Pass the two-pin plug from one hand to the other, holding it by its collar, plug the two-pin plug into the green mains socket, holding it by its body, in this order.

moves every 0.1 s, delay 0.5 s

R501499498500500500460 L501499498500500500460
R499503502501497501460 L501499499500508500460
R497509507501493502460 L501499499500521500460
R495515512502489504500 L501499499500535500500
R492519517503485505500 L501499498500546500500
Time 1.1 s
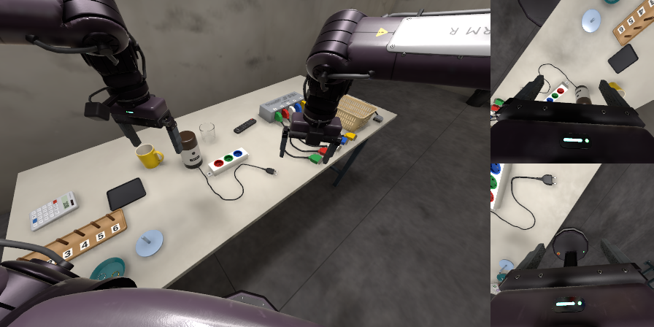C548 R542588335500600500598500479110e585507274 L444574331500600500402500522110e402496267

R492521519504484505460 L501499498501552500500e503498501
R491522519504483505460 L500499498501553500460
R491522519504483505469 L502504501503543499460
R491522519505483505500 L505511506507527497460
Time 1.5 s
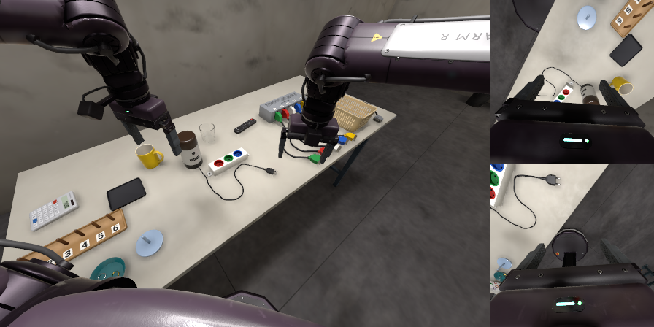C548 R540591338498600501599502486102e584508275 L444574331500600500409500542110e402495267

R492522519505483505500 L508516509509516495462
R491521519505484505500 L508517510510513494500
R491521519506484504500 L508517510510512495500
R491522519507484504500e490515510 L508516509510512495500
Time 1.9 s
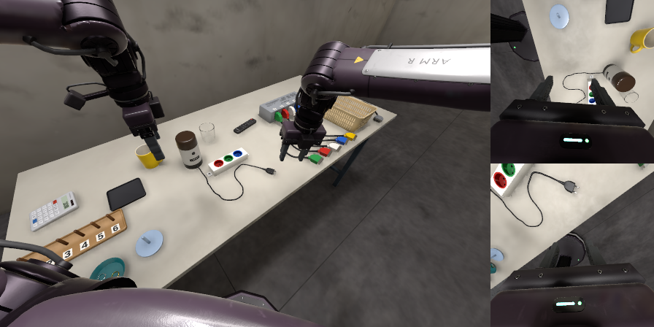C548 R536600347490599504599510511045e583513279 L444575331501600501464500593067e403494266

R491522519507484505500 L509516509511513496500
R492521519507484504500 L508516509512512496500
R492521519507484504500 L508516509512512497500
R491521519508484504500 L508515509512512497500
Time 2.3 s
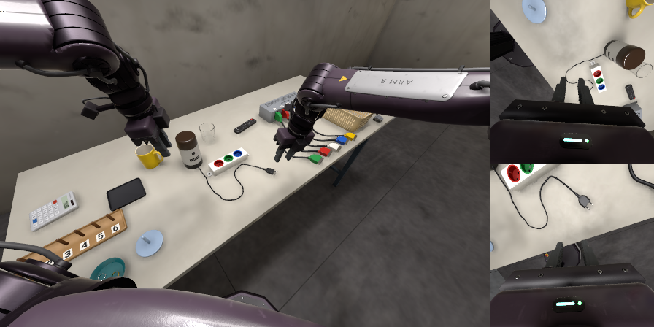C548 R532610356481598507592515536035e581520284 L447582336509599513489488599022e397498265

R491521519508484503500 L508515509512512498500
R492521519508484503500e486529510 L508515509512511498500
R492521519509484503500e487534509 L508516509513511498500e488522504
R492521519509485504500 L508516508513511499500e488524504
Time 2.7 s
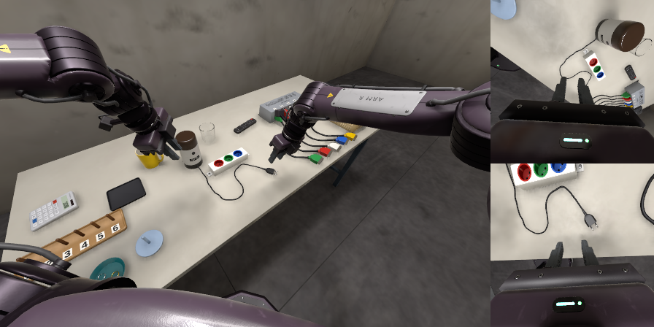C548 R528620365473596511579515560035e577527288 L450589341519595526506472596022e390506265

R491523519509486503500 L507515508513511499500e490522503
R492526518509486503500 L507515509513511500500
R494526512507489502500 L506513507512509500500
R498523505504495501500 L505510505510506500500
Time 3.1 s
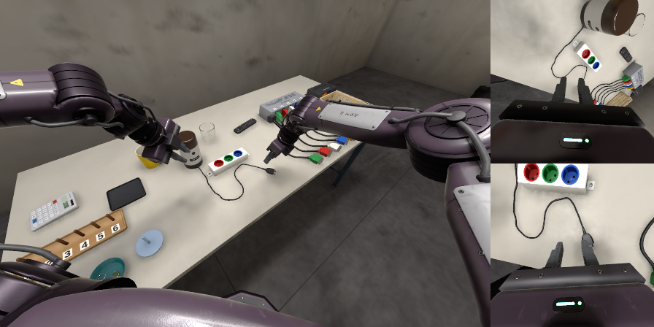C548 R524630374465593514561511579035e572537292 L453597345528588538522455587022e385513265

R500515500 L503504502506504500500
R501505498501500500500
hold
L501499498
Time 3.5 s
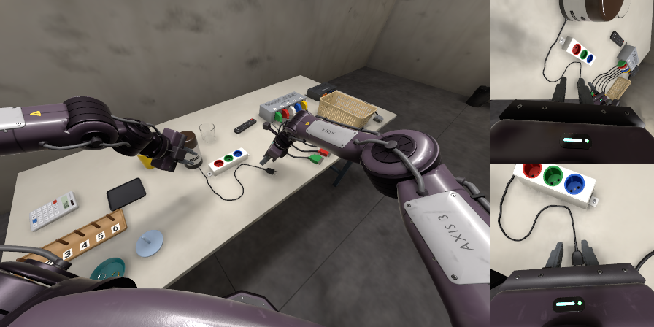C548 R520641383458589517541503591035e564551295 L457604350536579549535440572022e381523266

hold
hold
hold
hold
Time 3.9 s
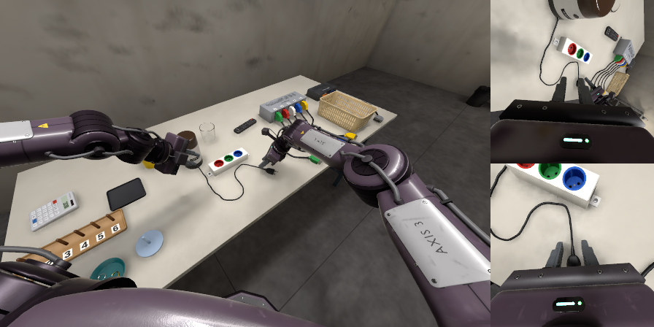C548 R520647384457588518539500592035e560559295 L457606351538576553538435565022e379527266

R501498495 L500498496
R502498495 L501498496
R502498496 L501498497
hold
hold
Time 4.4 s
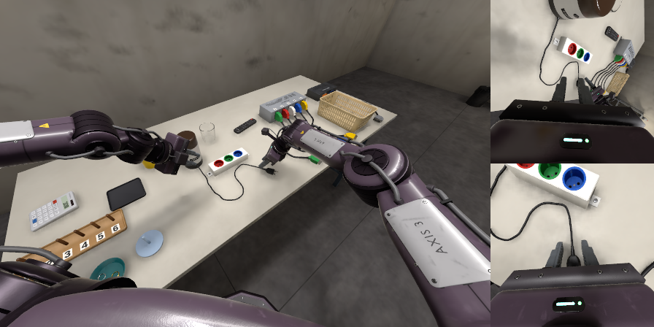C548 R519647384457588518539500592035e560559295 L458606351538576553538435566022e379527266

R501500498
R501505498
R501511498500500500488
R501515498
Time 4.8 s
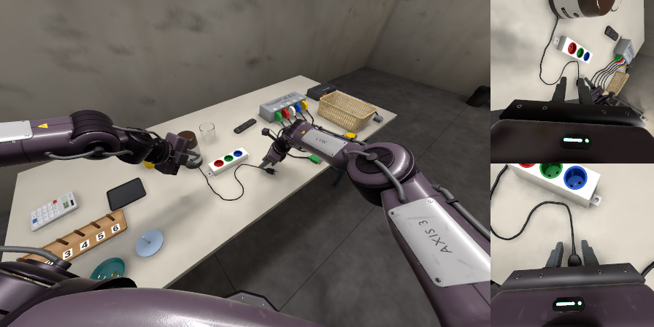C548 R520647383457588518539500592035e561558295 L458606351538576553538435566022e379527266

R500515497
R500512497
R501508497
hold
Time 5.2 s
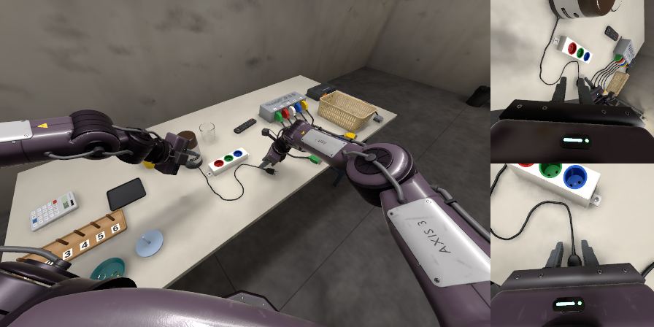C548 R520648383457589518539500592035e560559295 L458606351538576553538435566022e379527266

R501500497 L500499498
hold
R501499497501500500477
hold
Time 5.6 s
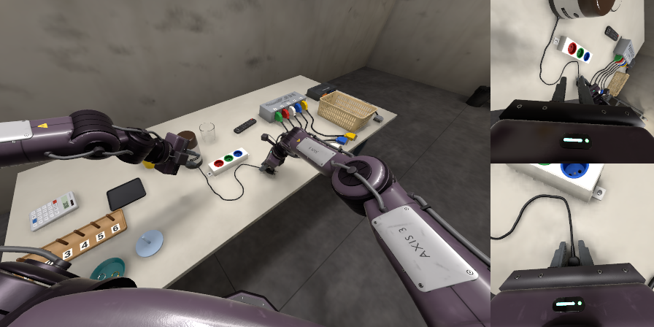C548 R519654383457589517539501592023e556566294 L458606351538576553538435566022e379527266

hold
hold
hold
hold
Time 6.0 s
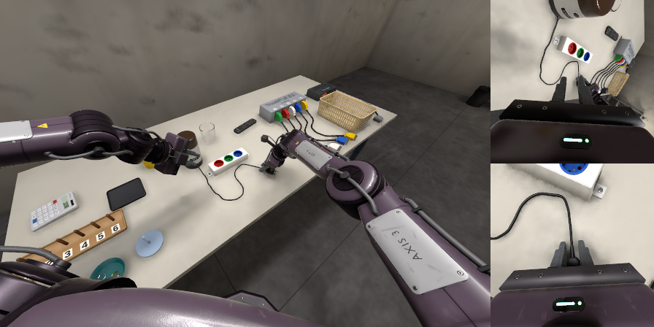C548 R520655384457589518539500592023e555568293 L458606351538576553538435566022e379527266

hold
hold
hold
hold
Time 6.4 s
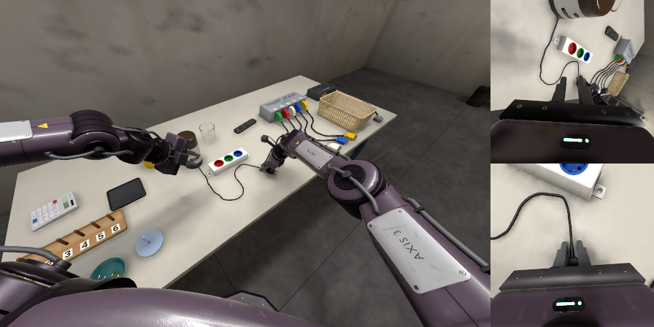C548 R520655384457588518539500592010e555567294 L458606351538576553538435566022e379527266

R501488496 L502503501505503500500
R498477496500500501500 L504508504509506500500
R490469497501501504500 L505513507512508501500
R477467496502501509500 L507515509515509501500
R466471496503500513500 L508516509517509501500
R458479496503500515500 L508516509517509502500
R458485496503501515500 L506515509516508502500
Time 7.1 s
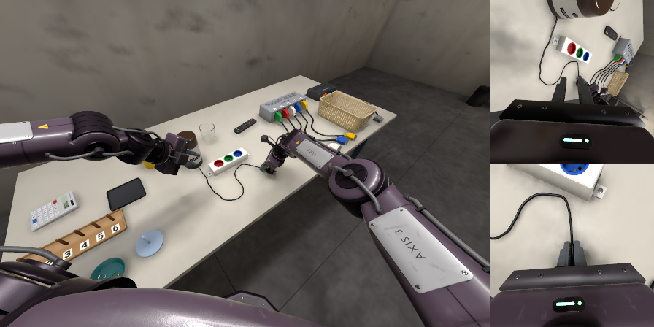C548 R519654383457588518539500592007e557565294 L458607351539574554539433563022e378528265

R463486497504501514500 L503513508514506502500
R463486497504501514500 L504513506515506503500
R459484496504501515500 L507513506517506503500
R457484496504501517500 L508515508518506503500
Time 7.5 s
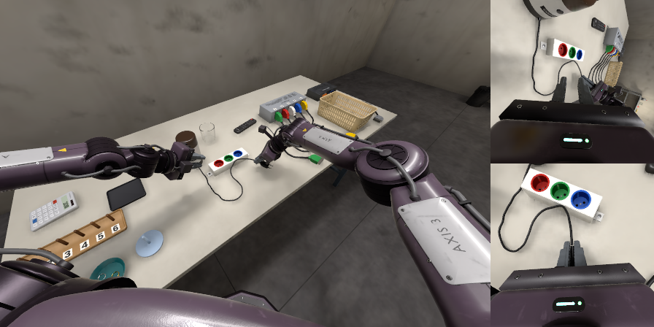C548 R510641383447582521539502592007e564557295 L461613356546562563547422542022e376539267

R455483497504501517500 L508516509518506504500
R459484497504500515500 L507514508516505504500
R469487497503500512500 L505510506513504503500
R481491497502501508500 L504507503509502502500
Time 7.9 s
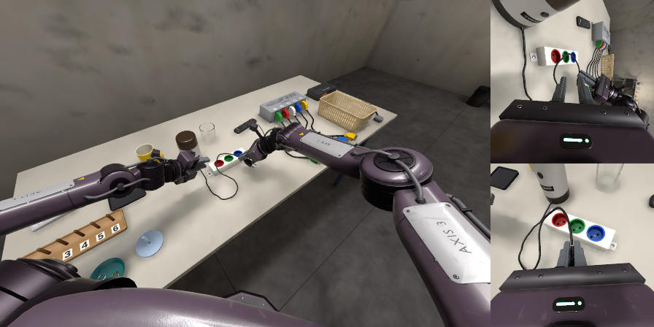C548 R492635382431568526540506592007e566561294 L464620360551549571553418518022e375566260

R493495497501501504500
L501499499501500500500
hold
hold
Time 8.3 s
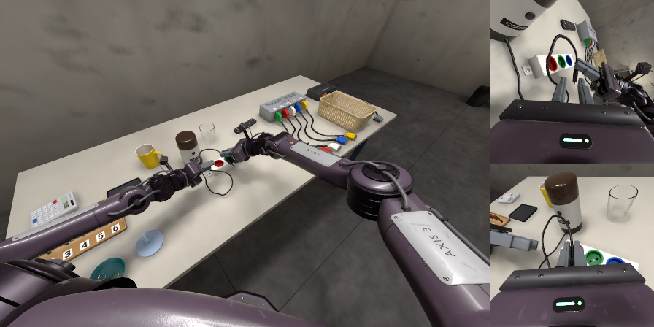C548 R473629382418548529539510592007e562568293 L466627365555533577558419493022e380582257

hold
hold
R500499499 L500499499
hold
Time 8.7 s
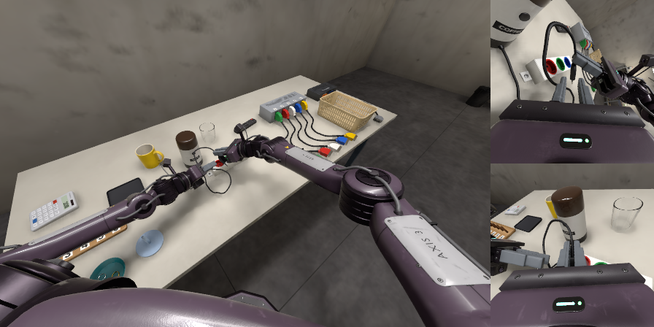C548 R468626381414541531539511592007e560571293 L467629366556528578559421485022e382587256

hold
hold
R501498498 L506502506
L512504514499501500500
L515505518
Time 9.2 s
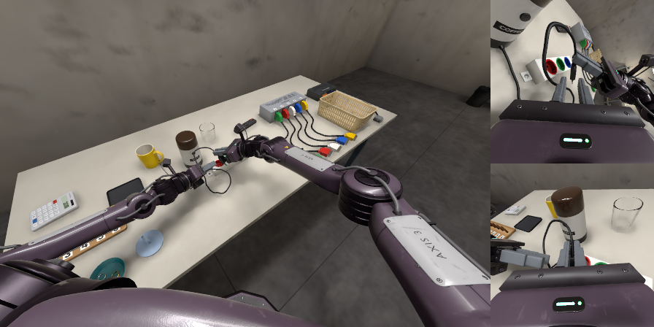C548 R467627382414542531538512592007e560571293 L467629366556528578559421485022e382587256

L515505518499501501500
L513504514
L509502509499500500500
L504500503
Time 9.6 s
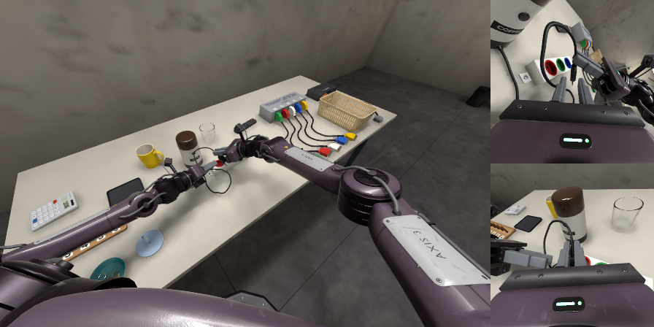C548 R467627382414542531538511592007e560571293 L469630369556528578559421485022e383588257

L501499500
hold
L501499498500500500478
hold
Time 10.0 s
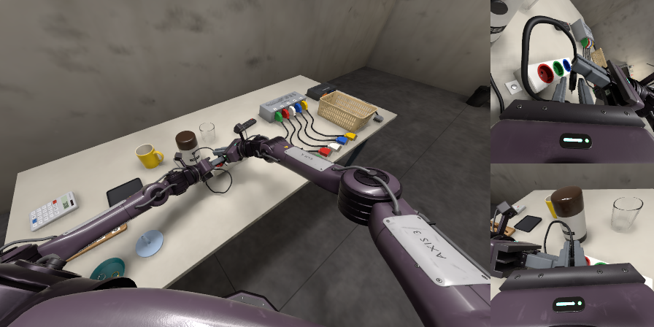C548 R467627381414542531538512592007e560571292 L474633376557529577559421486022e389596262

hold
hold
hold
hold
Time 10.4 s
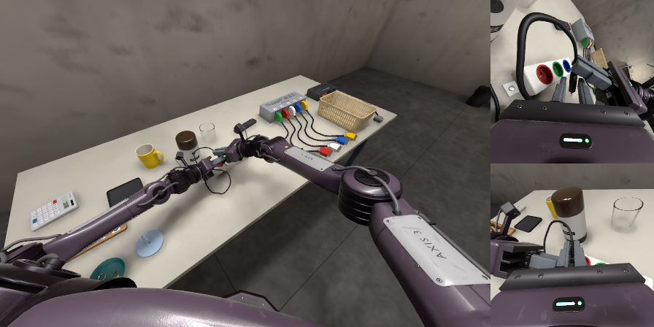C548 R467626382414542531538511592007e560571293 L475633377557530577559421486022e390597263

hold
hold
R501499498500500500510
R501499498500500500506
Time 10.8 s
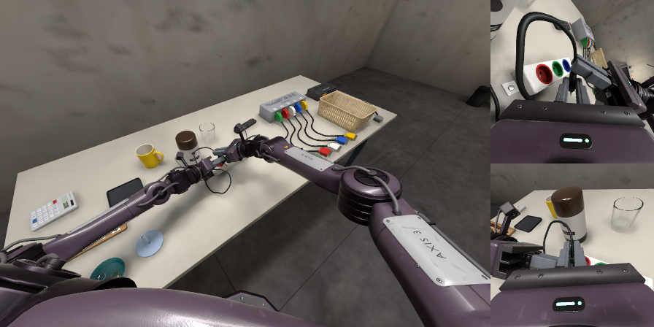C548 R467627382414542531538512592007e560571292 L475633377557529576559421486013e390597263

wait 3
L501499499
R503498497
R506496496
R509494495
R512493494
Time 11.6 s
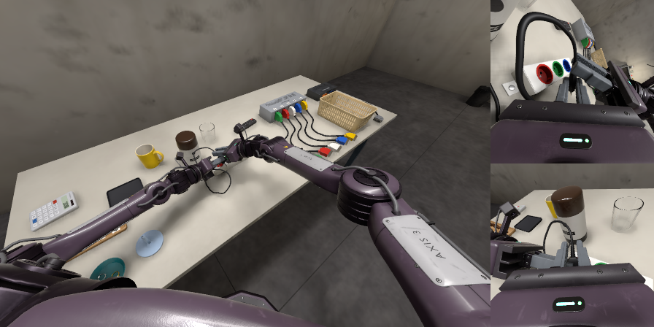C548 R467627382414542531538512592013e559571292 L475633377557530576559421486013e390597263

R518491492
R526487489
R533483487e537486494 L501498500501500503500
R539480485e539484493 L502498502503499507500
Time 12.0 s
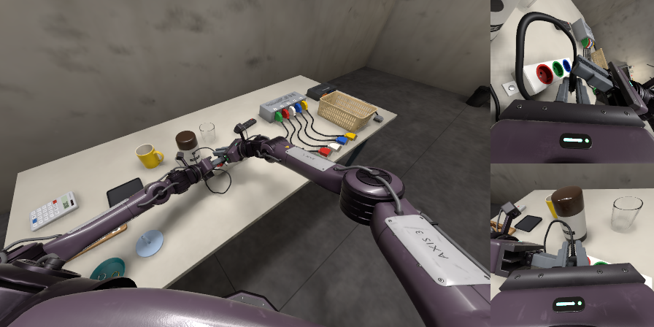C548 R468626381414542531539512592013e561571292 L475633377557530576559421486013e390597263

R537481485500499500523e535486490 L503498505506498510500
R530484487 L503498507508496513500
R519490491 L503497509508496516500
R508495496 L503498509508496517500
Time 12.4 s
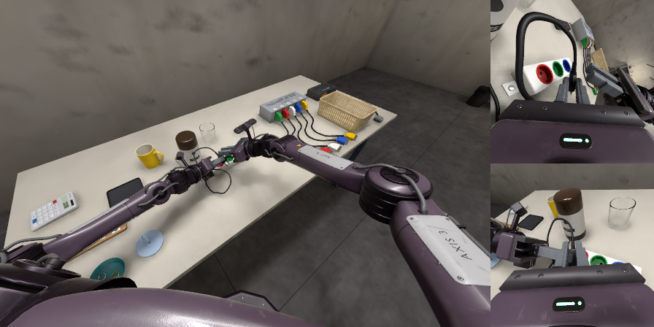C548 R476622378415542531539512592013e572568291 L475633377557529576559420486013e390597263

L503498509508496517500
L503497508508496516500
R501499498 L504496508508496516500
L504496508507496517500
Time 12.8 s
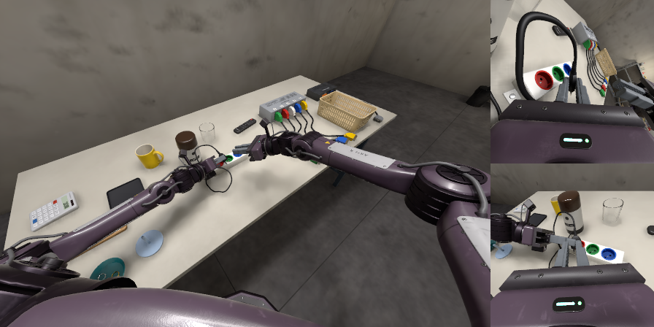C548 R491615373415542531539511592014e589562287 L476633379550531581570431483013e392598265

L504496508507496517500
L504497508507496517500
L504499508507496517500
L504500508507496517500
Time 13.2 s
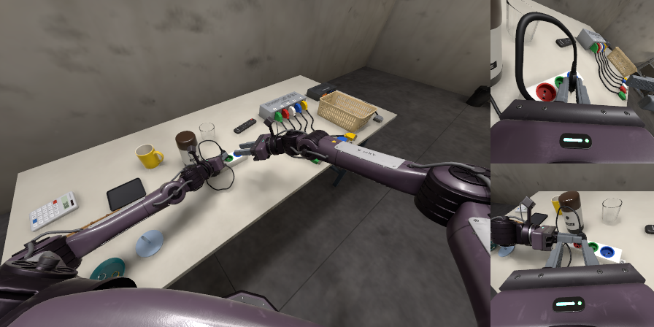C548 R492614372414542530538512592036e591561286 L477632384537533587586454480013e396601269

L503505506505497513500
L502512502503498507500
L501511500502499503500
L500505499
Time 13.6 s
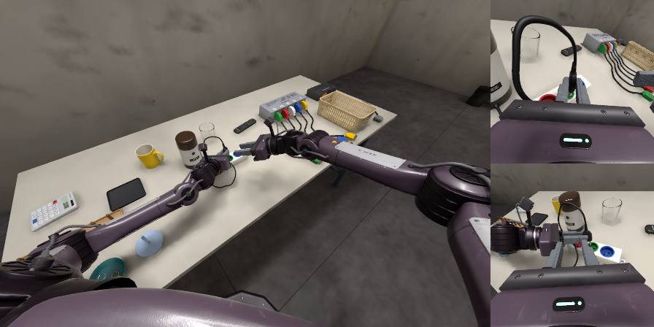C548 R493614372414542530538512592036e590561286 L478631388524531592596479482013e402604274

hold
hold
L501499498
hold
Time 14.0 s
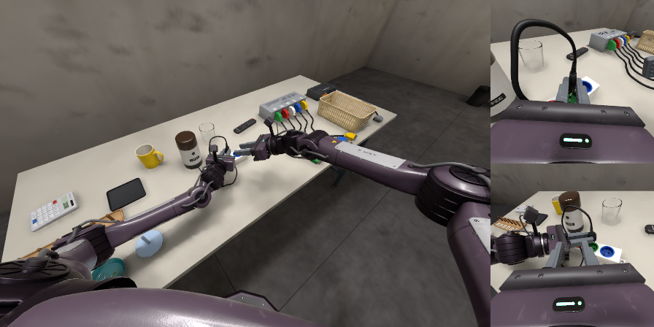C548 R492614372414542530538512592036e590561286 L479634391514528595599499486013e408606278

R502500499
hold
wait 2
L500506499
L501513499499501501500
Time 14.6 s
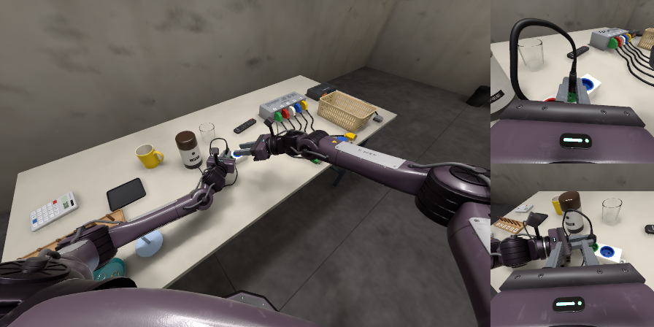C548 R492614372414542530538512592036e590561286 L479636391514527595599500486013e408607278

L501514498
L501511498500500500500
L500510499
L500508499
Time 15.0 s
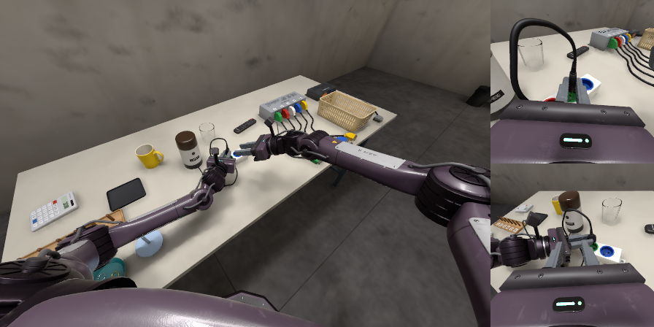C548 R493614372414542530538512592036e590561286 L479636391514527595599500486013e408607278

L500507499
R500499499 L500508498
hold
L500504499
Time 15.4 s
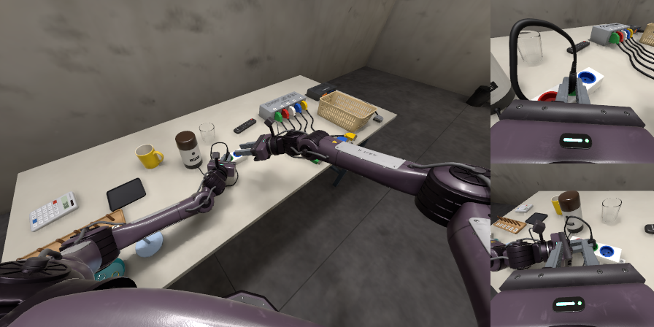C548 R493614372414542530538512592036e591561286 L480642391514528595599500485013e410608277

hold
hold
L500501499
L500500499499500500510
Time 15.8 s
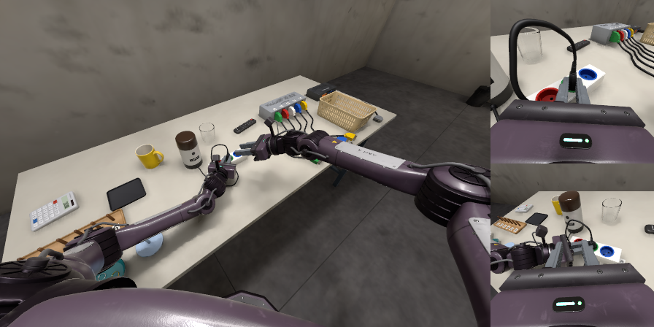C548 R493614373414542530538512592036e590561287 L480645391514527595599500486013e411609278

L500500499499500500504
hold
hold
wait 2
L500499499
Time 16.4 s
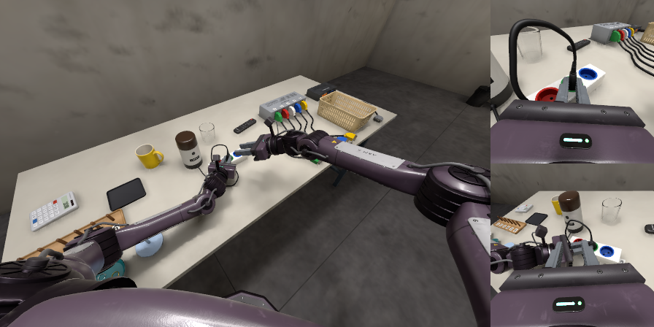C548 R493614372414542530538512592036e590561286 L480644391514528595599500486013e411609277

L500495501
L501491504
L501490504
L501493501
hold
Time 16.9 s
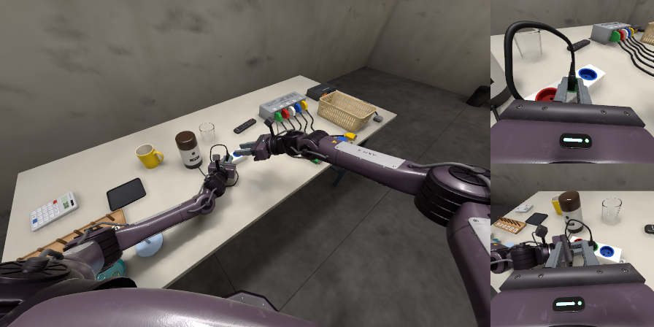C548 R493614372414542530538512592036e590561286 L480644391514528595599500486017e411609278

L501498499
L501499499500500500483
hold
hold
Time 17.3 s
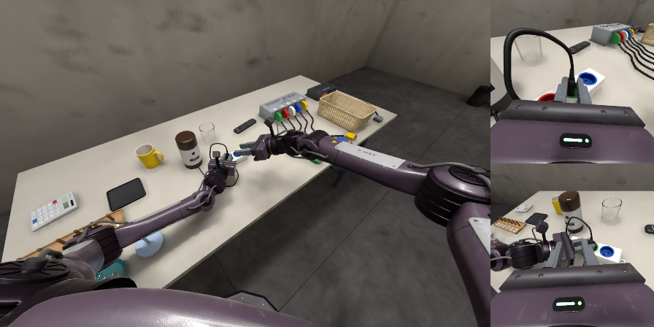C548 R493614372414542530538512592036e590561286 L480642392514528595599500486017e411608278

hold
hold
hold
hold
hold
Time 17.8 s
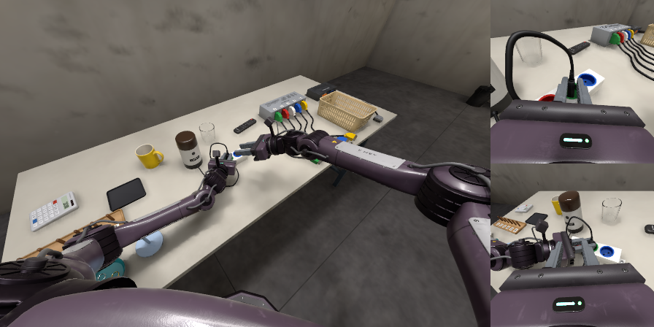C548 R493614372414542530538512592036e590561286 L480641393514528595599500486016e411608278

L501500499
hold
R501499499
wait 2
L501504498
L501508498
L501512498
L501515498
L501515498
L501512498
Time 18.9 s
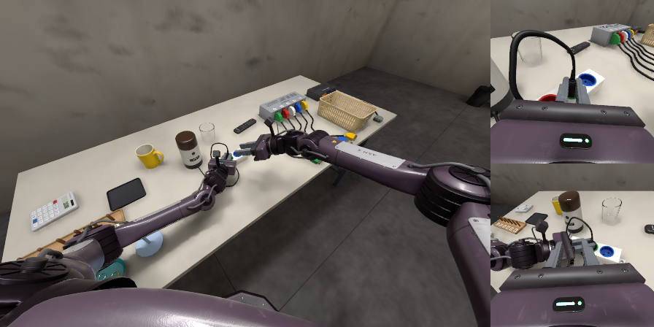C548 R493614372414542530538512592036e590561286 L480641393514528595599500486013e411608279

L501512498
hold
L501508499
L501505499
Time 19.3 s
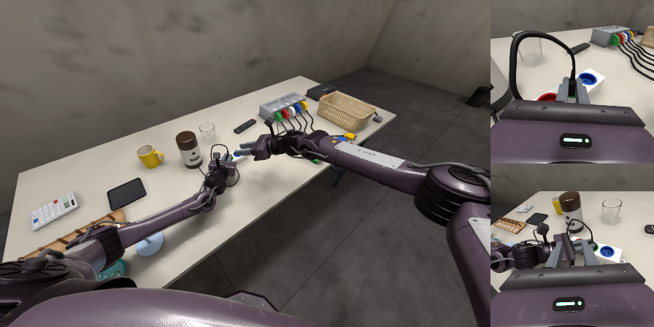C547 R493614373414542530538511592036e590561287 L480643394514526596599500486013e412609279

L501502499
L501500499
L501499498
hold
hold
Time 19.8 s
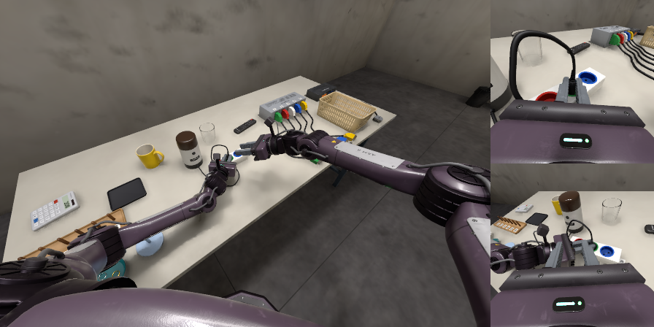C547 R493614373414542530538512592036e590562287 L480643394514526596599500486013e412609280

L501499498499500500510
L501499498499500500509
hold
hold
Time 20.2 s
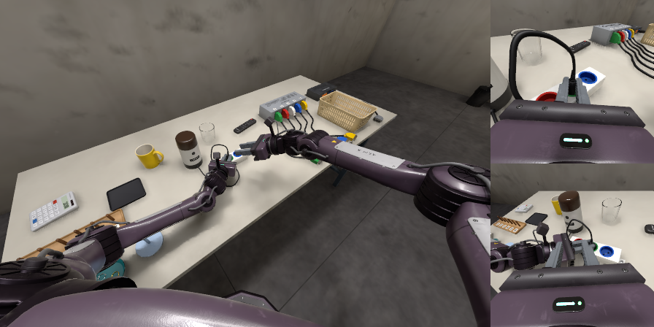C548 R493614373414542530538512592036e590561286 L480643393514528595599500486013e412608278

hold
hold
L499495494
L498487483
L496479471
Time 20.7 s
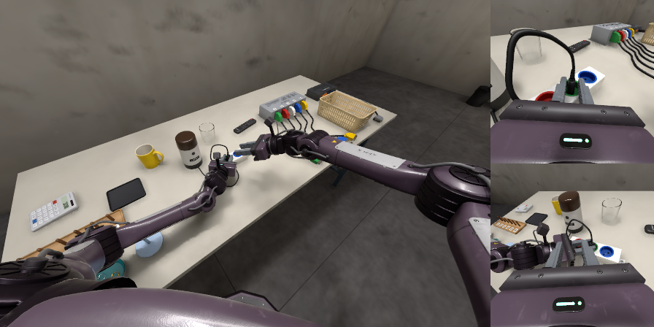C548 R493614372414542530538512592036e590561286 L480643392514528595599500486023e411608278

L495473462
L494470457
L494469456
L494469456
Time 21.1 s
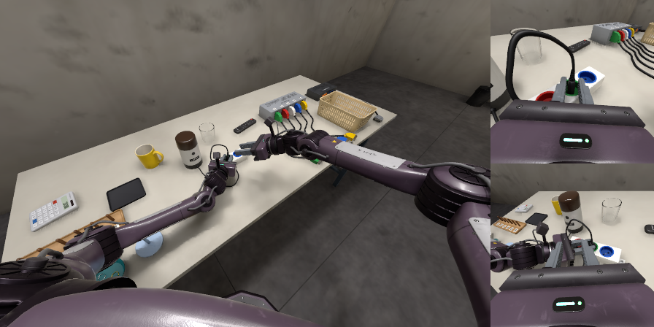C548 R493614372414542530538512592036e590561286 L480643391514529595599500486022e411608278

L494469456
L495473461501500500528
L496479470
L498487481
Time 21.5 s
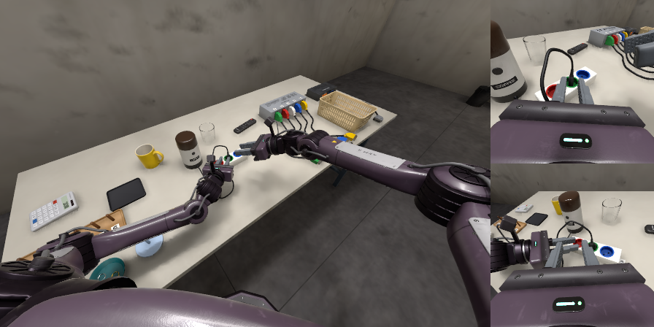C548 R493614372414542530538512592036e590561286 L478632376514529595599500486022e401604272

L500494492
hold
hold
hold
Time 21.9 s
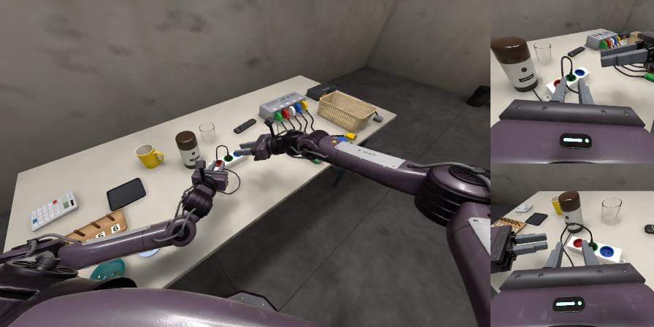C548 R493614373414542530538512592036e590561287 L475619358514529595599499485022e392598267

hold
hold
hold
hold
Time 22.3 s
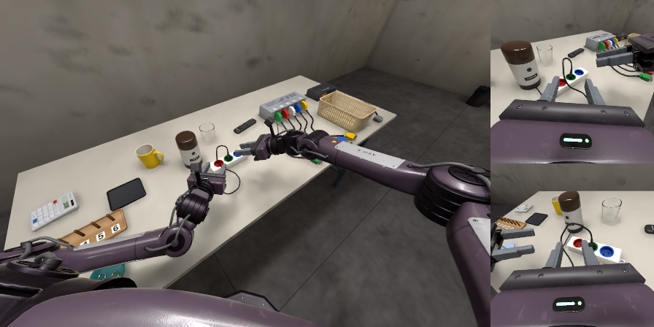C548 R493614373414542530538512592036e590561287 L474616354514528595599499486050e391598265

hold
hold
hold
hold
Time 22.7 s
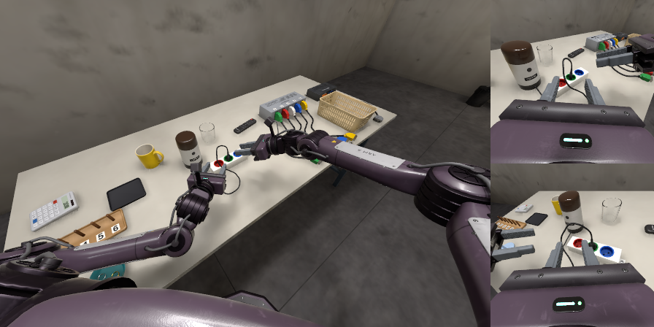C548 R493614373414542530538512592036e590561287 L474616354514528595599499486050e391598265

hold
hold
hold
hold
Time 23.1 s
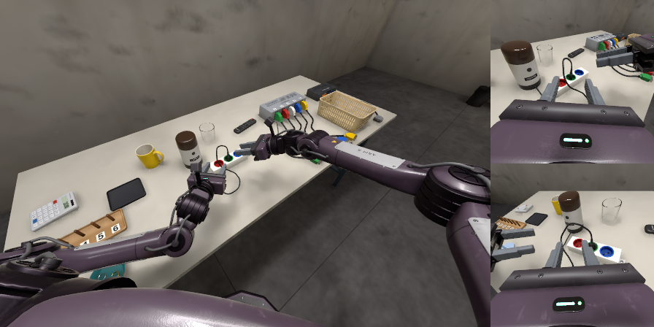C548 R493614373414542530538512592036e590561286 L474616354514528595599499486050e391598265

done
